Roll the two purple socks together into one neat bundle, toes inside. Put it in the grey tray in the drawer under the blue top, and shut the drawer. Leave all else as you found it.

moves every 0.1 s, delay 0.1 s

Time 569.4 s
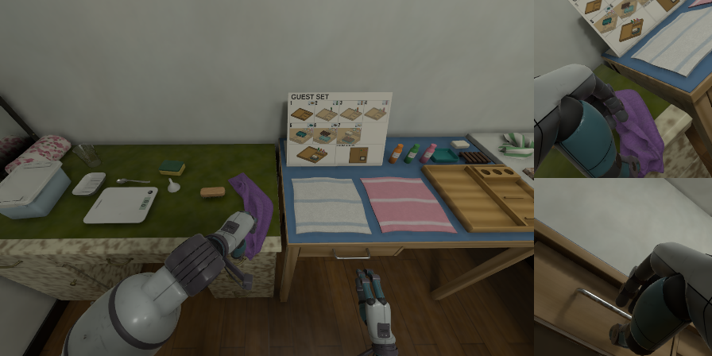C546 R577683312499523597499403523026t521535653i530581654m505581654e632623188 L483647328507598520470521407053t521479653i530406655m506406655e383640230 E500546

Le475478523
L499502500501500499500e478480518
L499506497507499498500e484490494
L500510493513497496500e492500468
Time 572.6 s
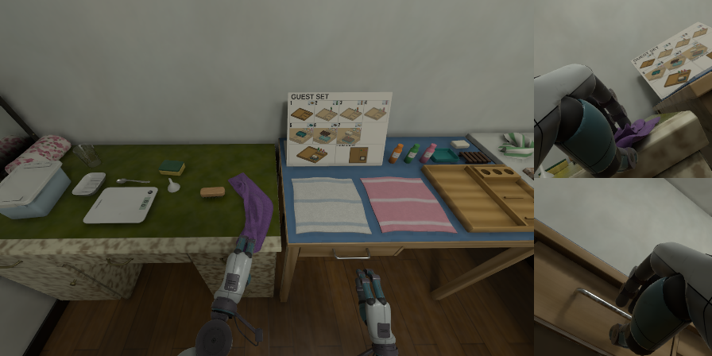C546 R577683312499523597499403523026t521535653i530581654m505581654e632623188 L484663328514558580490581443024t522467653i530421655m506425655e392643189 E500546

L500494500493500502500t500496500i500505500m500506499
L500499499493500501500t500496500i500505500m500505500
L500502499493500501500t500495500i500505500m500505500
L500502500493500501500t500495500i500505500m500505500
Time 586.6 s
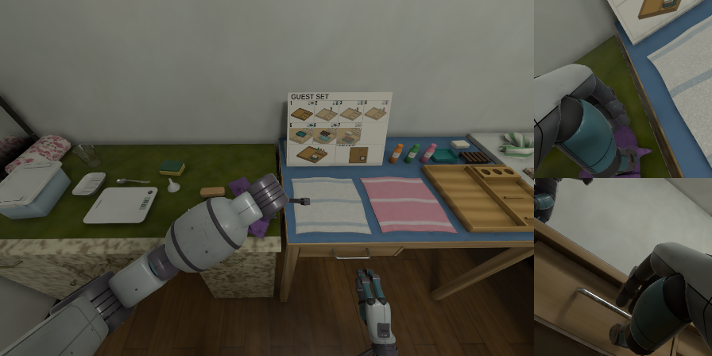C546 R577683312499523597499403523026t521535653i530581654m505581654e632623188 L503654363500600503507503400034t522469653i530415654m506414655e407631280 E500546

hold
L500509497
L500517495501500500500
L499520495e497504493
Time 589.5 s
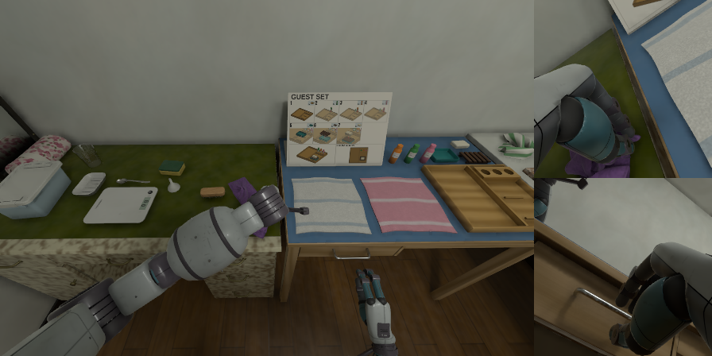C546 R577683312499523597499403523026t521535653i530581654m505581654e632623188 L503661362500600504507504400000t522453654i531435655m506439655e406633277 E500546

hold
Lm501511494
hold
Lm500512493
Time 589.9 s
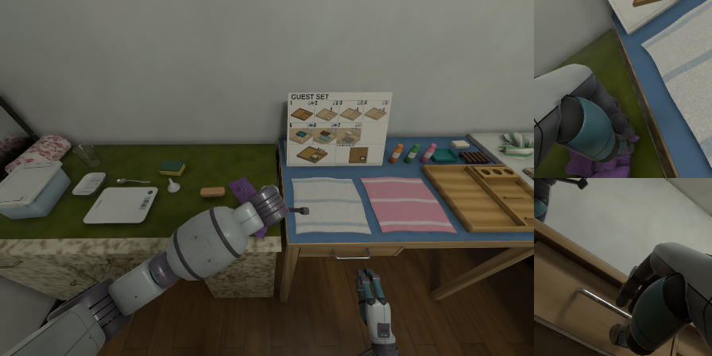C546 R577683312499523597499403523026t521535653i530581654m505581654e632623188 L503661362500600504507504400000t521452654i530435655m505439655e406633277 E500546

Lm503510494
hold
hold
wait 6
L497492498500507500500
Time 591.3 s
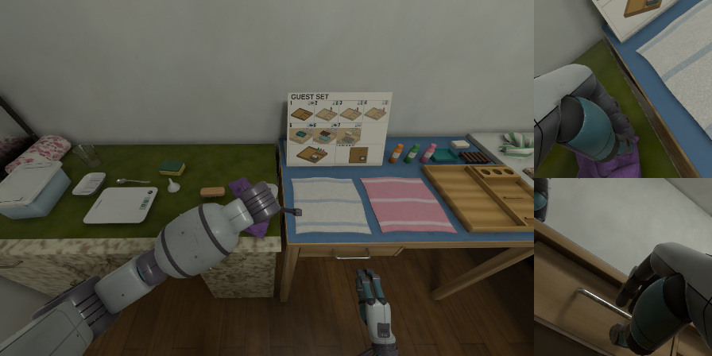C546 R577683312499523597499403523026t521535653i530581654m505581654e632623188 L501657361500600504491504401000t521452654i530435655m507440655e399629278 E500546

L489497493499520500500
L488499493499520499500
L488499493499520499500
L488499493500520499500
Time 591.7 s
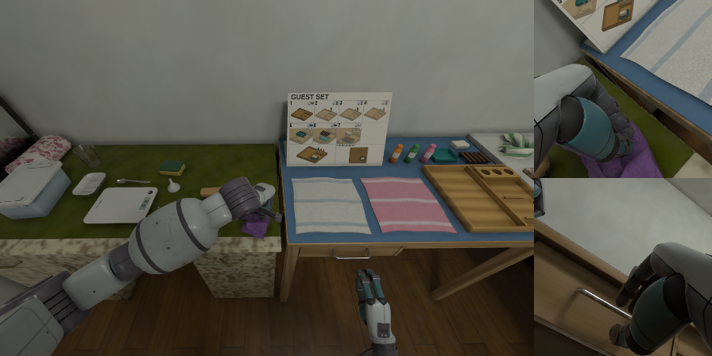C546 R577684312499523597499403523026t521535653i530581654m505581654e632623188 L497655358500600503464503407000t521452654i530435656m507440655e386622277 E500546

L489501493500520499500
L490504494499520499500
L490507495499520500500
L490509495499520500500
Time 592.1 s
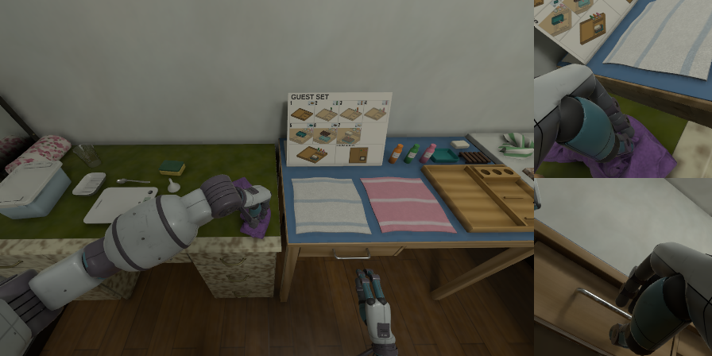C546 R577684312499523597499403523026t521535653i530581654m505581654e632623188 L493656356502600503440504420000t521452654i530435656m507440655e376615276 E500546

L492510495499519499500
L494506497499513499500
Le494493502
hold
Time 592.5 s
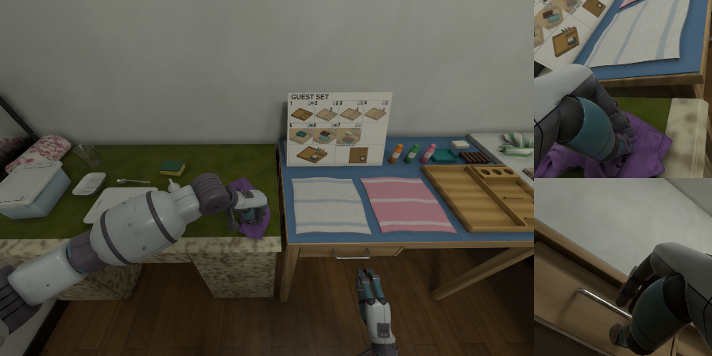C546 R577684312499523597499403523026t521535653i530581654m505581654e632623188 L489659354502600502422503437000t522452654i530435656m507440655e370610276 E500546

hold
hold
hold
L501496493500502500500
L502492485501504500500
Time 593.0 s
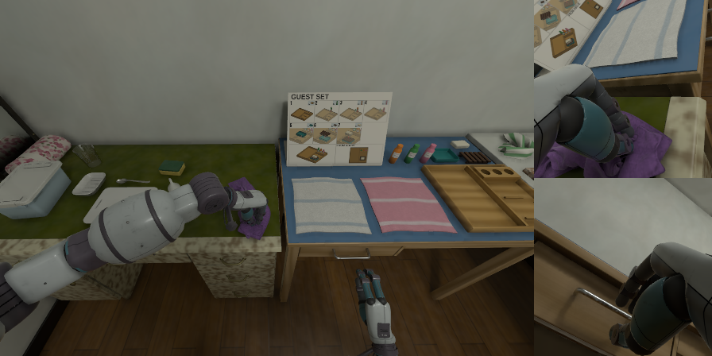C546 R577683312499523597499403523026t521535653i530581654m505581654e632623188 L489659354503600502422503438000t522452654i530435656m507440655e370609276 E500546

L501492479501505500500
L499497477500505500500
L497501477499505500500
L497503477499505500500
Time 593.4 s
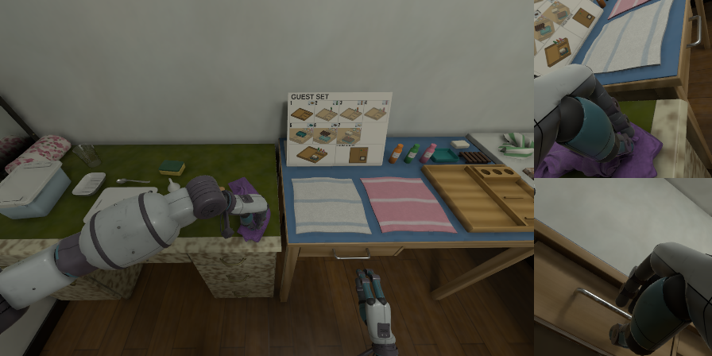C546 R577683312499523597499403523026t521535653i530581654m505581654e632623188 L489656346503600503418504443000t522452654i530435656m507440655e367607274 E500546

L496505478500505500500
L495507480500505500500
L496505487
hold
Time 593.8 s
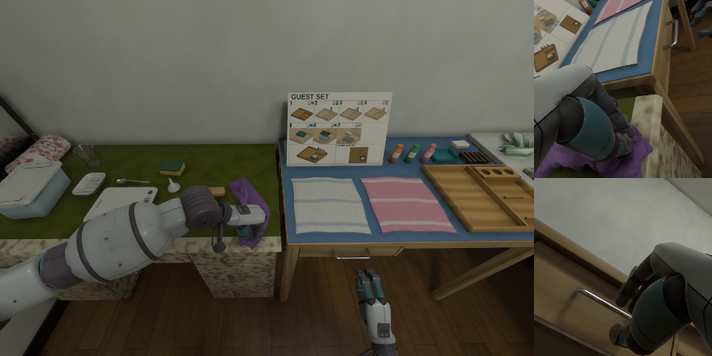C546 R577683312499523597499403523026t521535653i530581654m505581654e632623188 L488658338503600503414504448000t522452654i530435656m507440655e363606269 E500546

L500500500
hold
hold
L499501493
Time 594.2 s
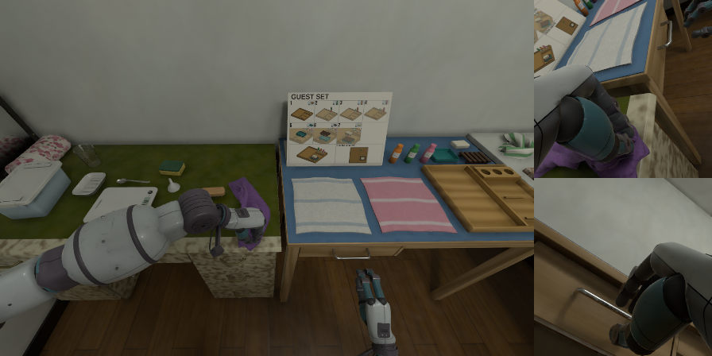C546 R577683312499523597499403523026t521535653i530581654m505581654e632623188 L487658336503600502414504449000t522452654i530435656m507440655e362606269 E500546

L498502486
L497503482499500500500
L497503483
L498504483
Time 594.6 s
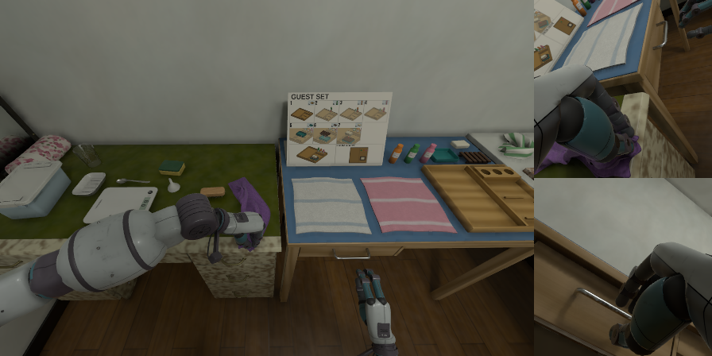C546 R577683312499523597499403523026t521535653i530581654m505581654e632623188 L487659332503600502414503449000t522452654i530435656m507440655e360606266 E500546

L498503484e493497492
L499501489
hold
hold
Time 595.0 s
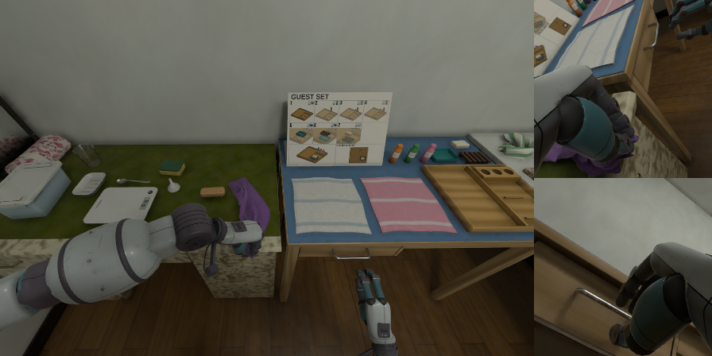C546 R577683312499523597499403523026t521535653i530581654m505581654e632623188 L486660326503600502414503449000t522452654i530435656m507440655e358605263 E500546

hold
hold
hold
L499501496500501499500
L498502492m500510494
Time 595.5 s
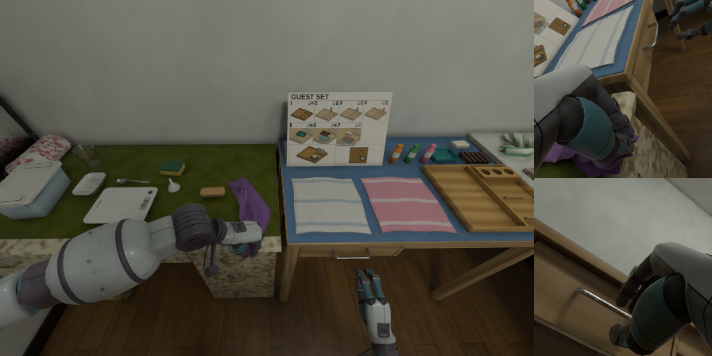C546 R577683312499523597499403523026t521535653i530581654m505581654e632623188 L486660326503600501414503449000t522452654i530435656m507440655e358605263 E500546

L498502493t502478490i499512494m499500497
Lt500506498i500489499m499483500
Lt500525500i500477500m500469501
Lt500530500i500472499m501473501
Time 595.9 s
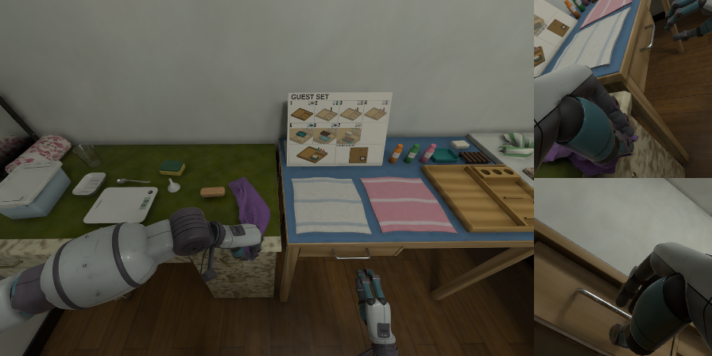C546 R577683312499523597499403523026t521535653i530581654m505581654e632623188 L485661324504600502414504450000t521451653i530433655m505436653e357605261 E500546

Lt500523501m501483500
Lt500509500i500491500m501492500
Lt500501500i500498500
hold
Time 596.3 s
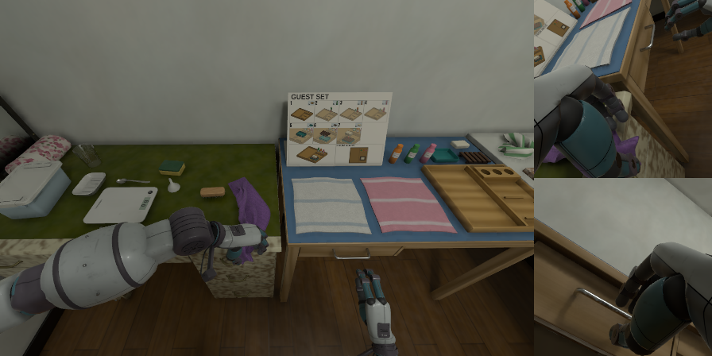C546 R577683312499523597499403523026t521535653i530581654m505581654e632623188 L485661324504600501414504450052t521479653i530406654m506408654e357605261 E500546

hold
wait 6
L500498500500499500500
L500487500501494499500
L500476500503489498500
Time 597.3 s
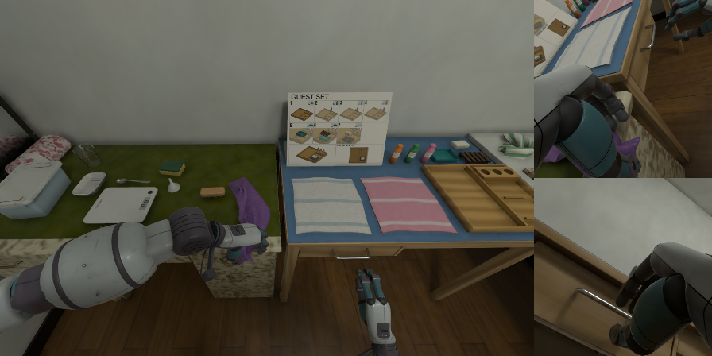C546 R577683312499523597499403523026t521535653i530581654m505581654e632623188 L485660324504600502414504449052t521479653i530406654m506406655e357605261 E500546

L499476500504485497500
L498484500504483497500
L498491501504482497500
L498494502504481497500
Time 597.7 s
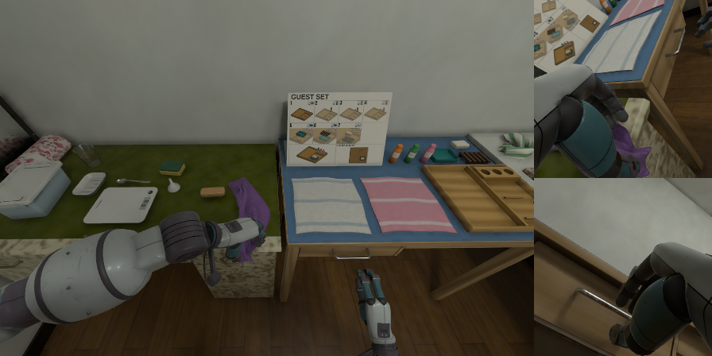C546 R577683312499523597499403523026t521535653i530581654m505581654e632623188 L485652324507599507427510432052t521479653i530406654m506406655e356607257 E500546

L498495503505481497500
L498495502505482497500
L499496502505482497500e512520485
L498496502505482498500
